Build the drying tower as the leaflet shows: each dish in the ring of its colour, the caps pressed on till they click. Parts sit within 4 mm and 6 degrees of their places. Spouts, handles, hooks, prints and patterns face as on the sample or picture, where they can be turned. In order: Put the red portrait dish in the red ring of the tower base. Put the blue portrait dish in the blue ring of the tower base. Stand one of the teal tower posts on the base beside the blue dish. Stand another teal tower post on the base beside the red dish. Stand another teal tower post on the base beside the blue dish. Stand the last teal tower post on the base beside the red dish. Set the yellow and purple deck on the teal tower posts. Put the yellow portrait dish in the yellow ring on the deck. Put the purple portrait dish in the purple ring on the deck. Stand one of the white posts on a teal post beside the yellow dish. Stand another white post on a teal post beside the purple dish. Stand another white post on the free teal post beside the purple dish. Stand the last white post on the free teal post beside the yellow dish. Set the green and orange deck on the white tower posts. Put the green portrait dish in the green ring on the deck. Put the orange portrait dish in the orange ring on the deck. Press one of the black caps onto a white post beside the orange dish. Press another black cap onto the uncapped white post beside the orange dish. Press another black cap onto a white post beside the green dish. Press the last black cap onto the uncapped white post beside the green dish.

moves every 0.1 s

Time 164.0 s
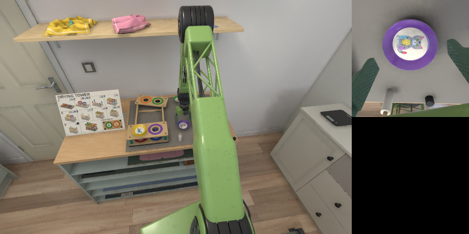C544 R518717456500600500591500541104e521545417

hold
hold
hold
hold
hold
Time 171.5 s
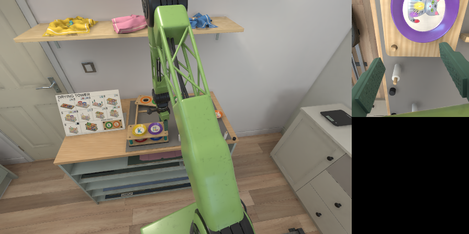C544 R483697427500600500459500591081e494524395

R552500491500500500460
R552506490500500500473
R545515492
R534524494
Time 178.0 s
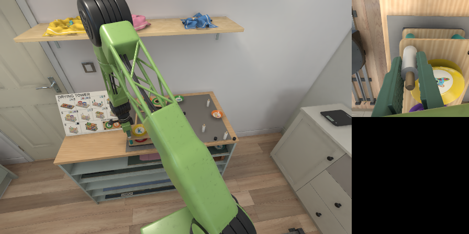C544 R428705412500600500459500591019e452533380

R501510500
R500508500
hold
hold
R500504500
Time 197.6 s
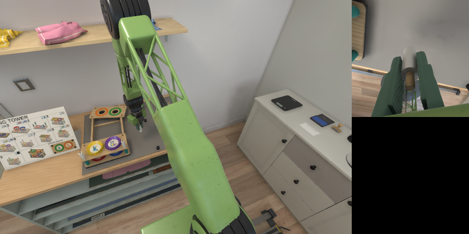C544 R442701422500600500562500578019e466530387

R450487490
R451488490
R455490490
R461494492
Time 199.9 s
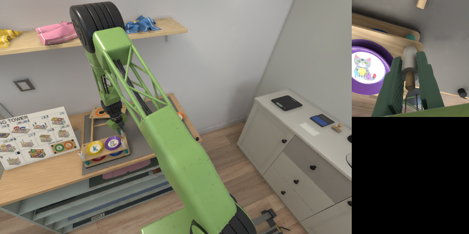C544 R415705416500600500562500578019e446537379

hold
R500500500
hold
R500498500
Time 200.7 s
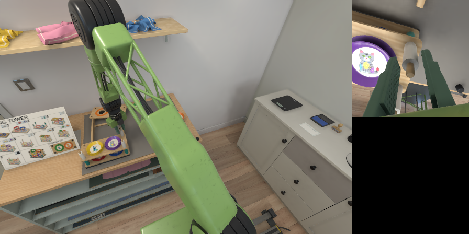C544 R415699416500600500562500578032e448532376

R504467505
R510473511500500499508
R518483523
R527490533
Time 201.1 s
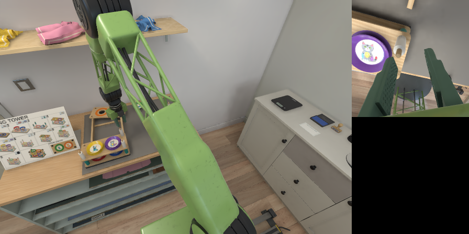C544 R418687420500600500562499578040e456524375

R532498540
R533503541
R533506540
R533508541
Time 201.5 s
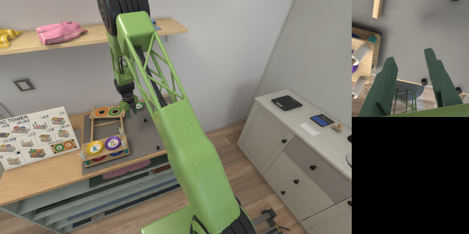C544 R434687439500600500562500578040e467527385

R533509541
R533508541
R533508541
R533508541
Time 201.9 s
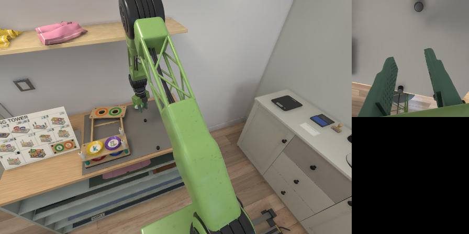C544 R447690455500600500562500578040e477534397

R533509541
R533509541
R533508541
R533508540
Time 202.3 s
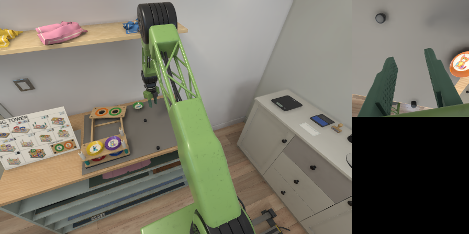C544 R464695476500600500562500578040e488542407

R532508541
R532510541
R532512540
R532515539
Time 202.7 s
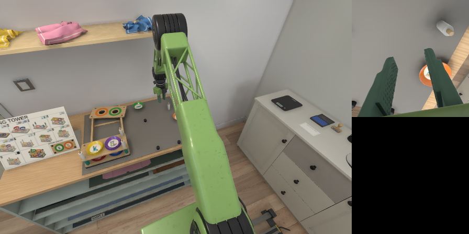C544 R478699494500600500562500578040e498552417

R528519535
R522522528
R514519516
R506514507
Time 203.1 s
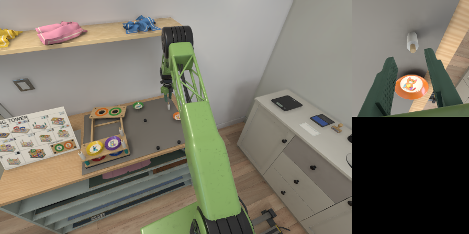C544 R488708506500600500562500578040e505564425

R501507502
hold
R500500500
hold
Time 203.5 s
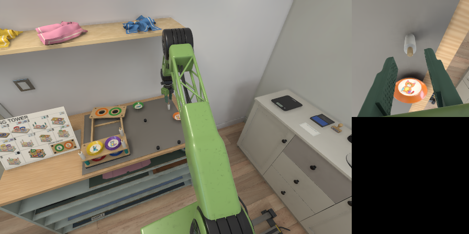C544 R488710507500600500562500578040e505566426

hold
hold
R500504500
R500511500
R500521499
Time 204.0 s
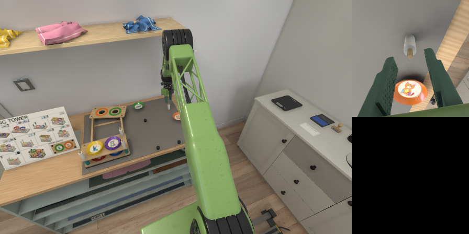C544 R488711507500600500562499578040e505567426

R500528499
R500527500
R500522500
R500516500
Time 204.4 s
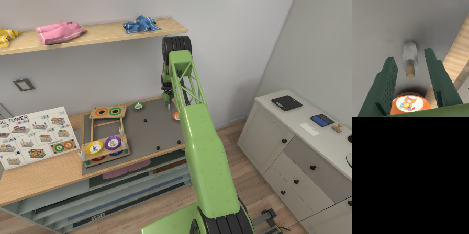C544 R488723507501600500562500578040e504575429

R500511500
R500506500
hold
hold
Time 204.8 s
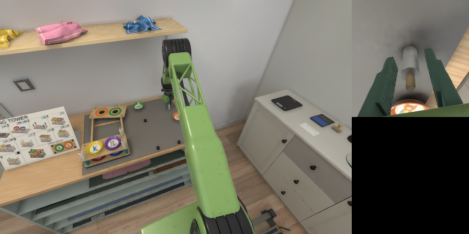C544 R488726507500600500562499578040e504577430

R500500500500500501469
hold
hold
hold
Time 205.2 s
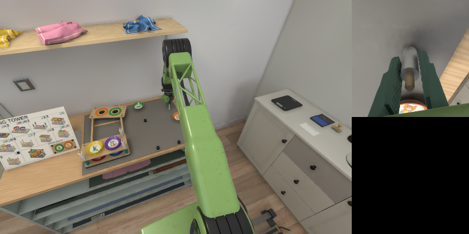C544 R488726507500600500562500578020e504577430

hold
hold
hold
R500499499
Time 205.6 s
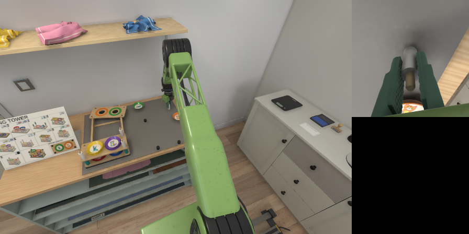C544 R488726507500600500562500578019e504577430

R500497500
R500493500
R499489499
R494481496500499500500
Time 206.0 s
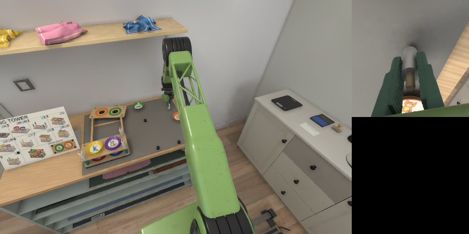C544 R488723506500600500562500578019e504575429

R487474491500497499500
R477473484500494499500
R468477479499492500500
R464480477499491500500
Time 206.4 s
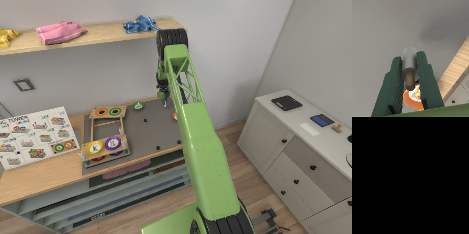C544 R479712500500600500556500583019e498565424

R463483475500491500500
R462486474500491500500
R463489474499490500500
R467490477499491500500
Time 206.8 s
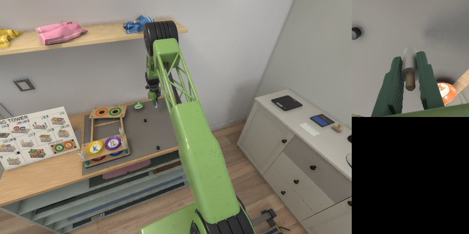C544 R462706489500600500543500590019e487556416

R473492482500493500500
R481495487500496501500
R489497493500498501500
R495498497500499500500
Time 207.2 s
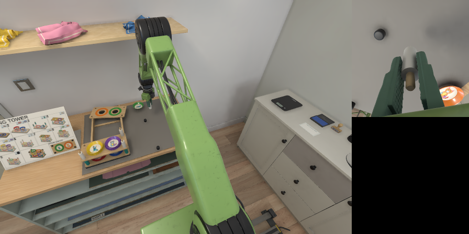C544 R454703483500600500537500593019e481553412

hold
hold
hold
hold
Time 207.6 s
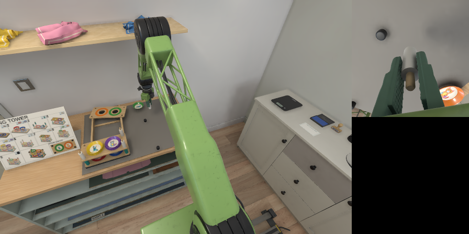C544 R453703482500600500536500593019e481553412

hold
B500500504
B500497515
B500492531
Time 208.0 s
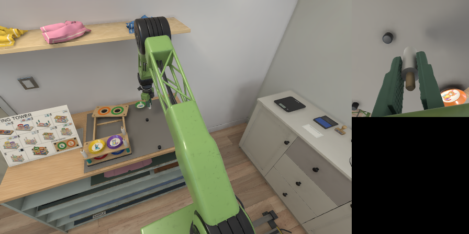C544 R453703482500600500536500593019e481553412

B499488546
B499486557
B498484564
B497483567
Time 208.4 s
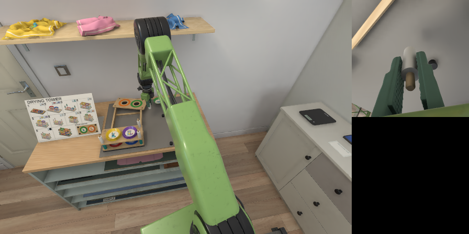C544 R453703482500600500536500593019e484553413

B497483566
B495485561
B495488552
B497491539
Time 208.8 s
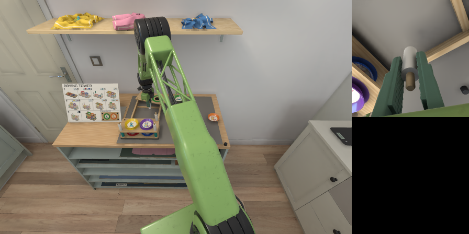C544 R453703482500600500536499593019e483553413

B498495524
hold
hold
hold
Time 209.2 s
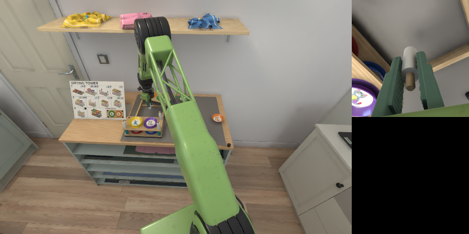C544 R453703482500600500536500593019e481553411

hold
hold
hold
R499500500
R496498497500499500500
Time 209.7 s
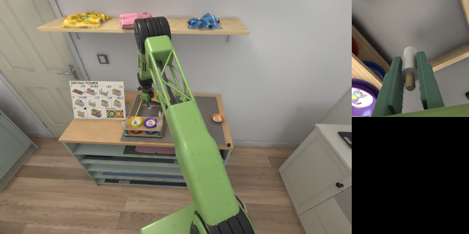C544 R453703482500600500536500593019e481553412

R491497493500497500500
R481495487500495500500
R472492482500493500500
R465490476500491500500
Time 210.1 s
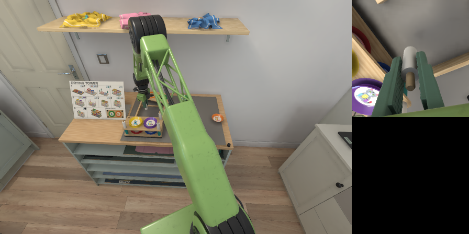C544 R445701477500600500529500596019e475550408

R461488473500490500500
R459489472500490500500
R459491472499490500500
R463494475499491500500
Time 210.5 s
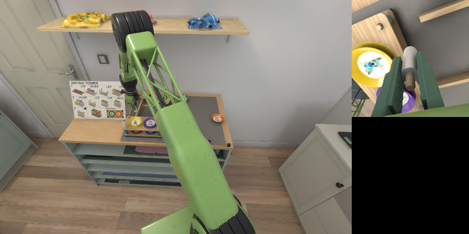C544 R427696465500600500514500599019e464546399

R469496479500492500500
R479500486500495501500
R489503493500497501500
R496504497
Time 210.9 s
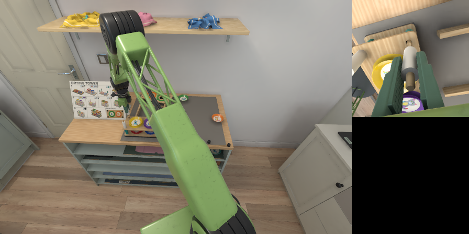C544 R417696458500600500506500600019e458545395

hold
hold
hold
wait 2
R500500501
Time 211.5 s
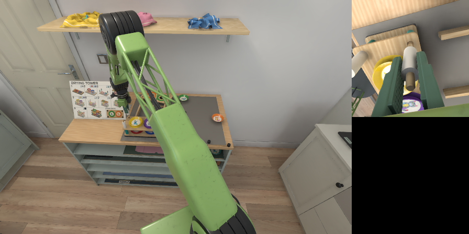C544 R417696458500600500505500600019e458545395

hold
hold
hold
R501506500
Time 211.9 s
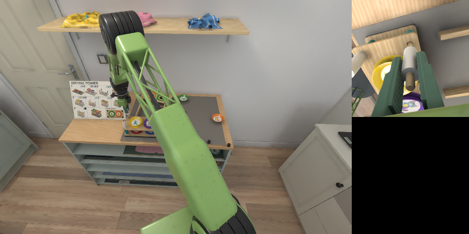C544 R417697458500600500505500600019e457545395

R501512500
R500514500
R500513500
R500513500
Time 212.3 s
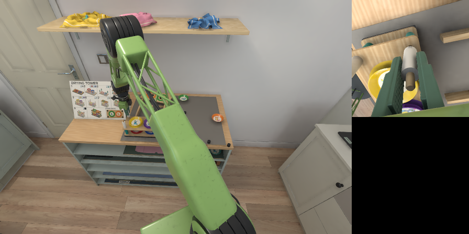C544 R417703458500600500505500600019e456549397

R500513500
R500511500
R500510500
R500508500
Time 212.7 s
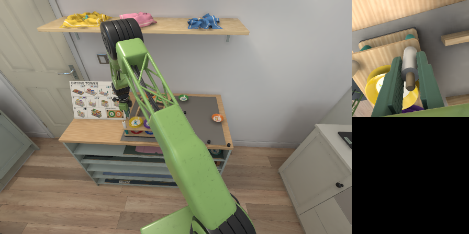C544 R417705458499600500505500600019e456551398

R500508500500500499500
hold
hold
R501504500
R501501500500500500513
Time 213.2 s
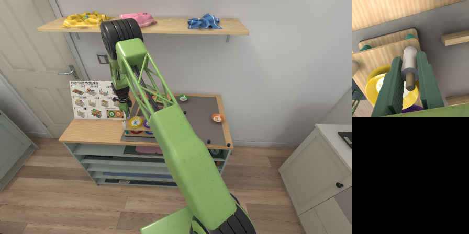C544 R417705458500600500505500600019e456551398

hold
R500500500
hold
R500498500
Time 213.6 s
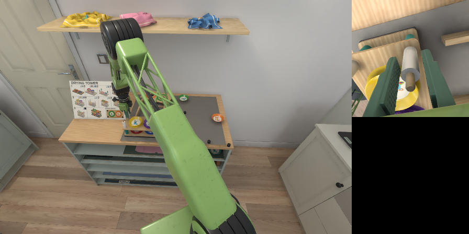C544 R417705458500600500505500600032e456551398

R500494500
R500487500
R500475500
R500467501
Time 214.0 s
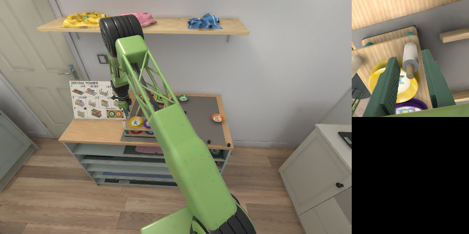C544 R417701458500600500505500600032e457547395

R502468503500498500500
R505475509500495500540
R511484520500491499540
R516492530500488499540
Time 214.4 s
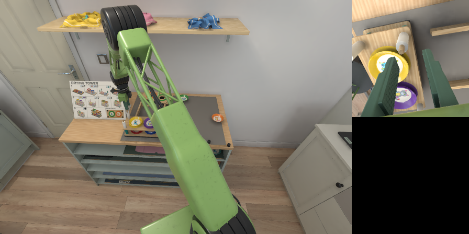C544 R419688463500600500497500600040e461541394

R520500538500485500537
R523506542500482500500
R523510543500482500500
R522512543500482500500
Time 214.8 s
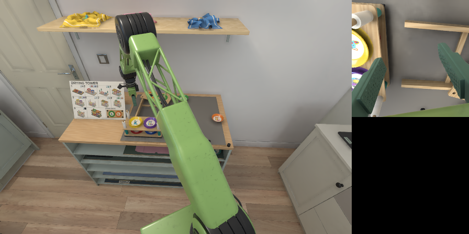C544 R428689478500600500475500597077e468549404

R523513543500482500500
R523513543500482500500
R523513542501482500500
R522513542501482500500
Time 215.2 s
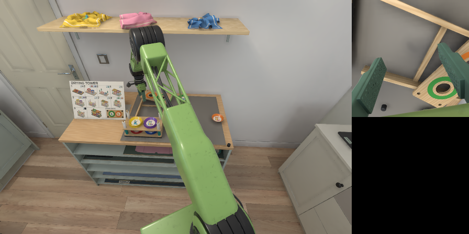C544 R438694497500600499449501586077e475562415

R522513543501482500500
R523514543500482500500
R523514542500482500500
R522515542501482501500
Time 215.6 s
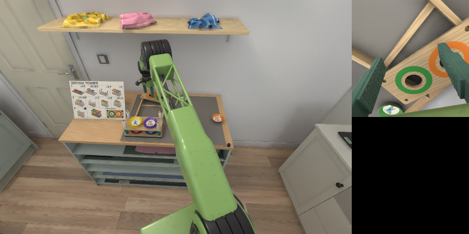C544 R449701519500600499425501566077e482579425

R522518541501482501500
R521521539501483500500
R517523532501485500500
R512523523500487500500
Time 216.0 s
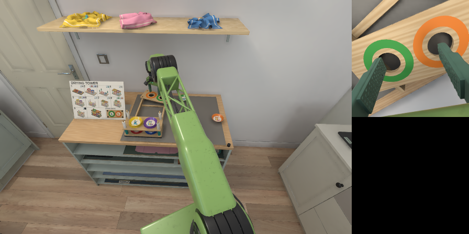C544 R457708534500600500411500546077e488600433

R507518513500491500500
R502514506501495500500
R500505501
hold
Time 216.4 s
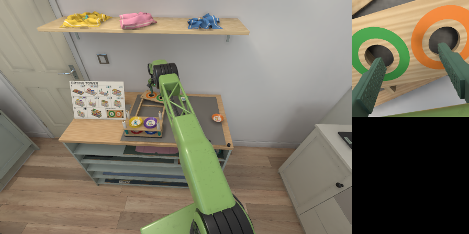C544 R460715539500600500406500535077e490609436

R500500500500500500500
hold
R499501500
R499506500
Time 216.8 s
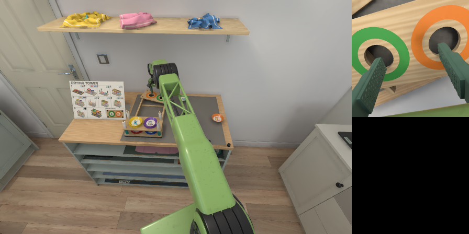C544 R460716539500600500406500535077e490609436

R500511500
R500517500
R500519500
R500517500
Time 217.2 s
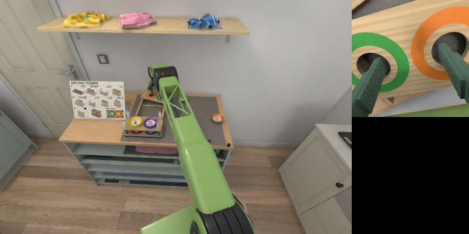C544 R460722539500600500406500535077e489614436

R500512500
R500506500
hold
hold
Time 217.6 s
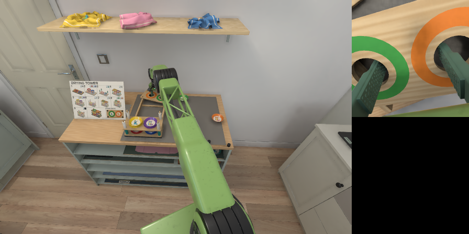C544 R460726539500600500406500535077e489617437

R500499500500500500474
hold
hold
hold
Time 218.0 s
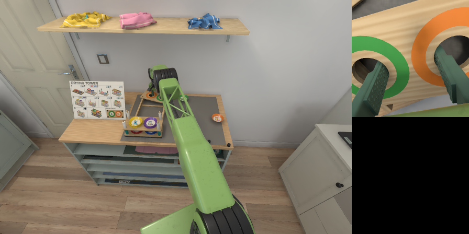C544 R460726539500600500406500535063e489617437

hold
hold
hold
R500499500
R500495500
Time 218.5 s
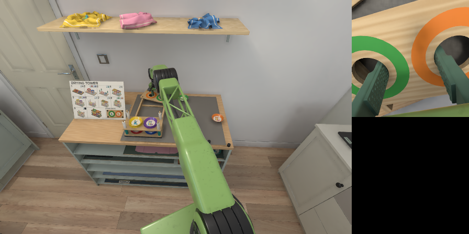C544 R460726539500600500406500535062e489617437

R500488500
R500477499500501500500
R499465496500503500500
R498457491500507500500
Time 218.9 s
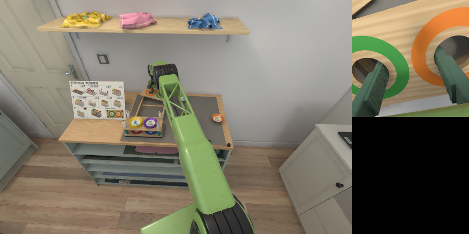C544 R460716538500600500407500537062e490608435

R498453486500512500500
R498459481499516500500
R497469479499518500500
R496478478500518500500
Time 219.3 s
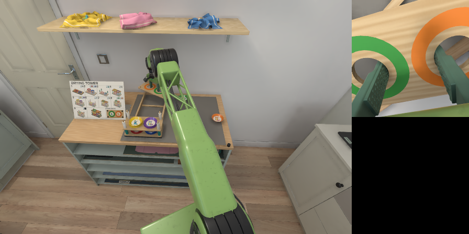C544 R459699531500600500418500557062e489587430

R497483478500518499500
R497486478500519500500
R496491478499519500500
R497493478499518500500
